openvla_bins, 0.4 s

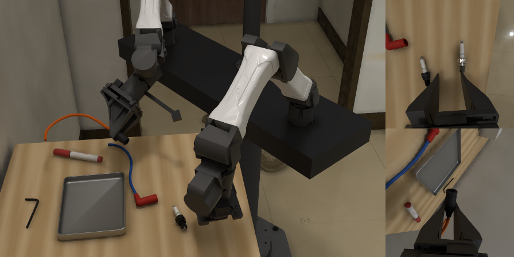R -185 15 1320, -63 76 -19, -17 -38 -91, 18. L 33 158 1232, -6 64 77, 97 -14 20, 44. Camera 901, -2 -81 -58

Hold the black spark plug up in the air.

128 128 128 128 128 128 29 85 131 112 80 119 109 149
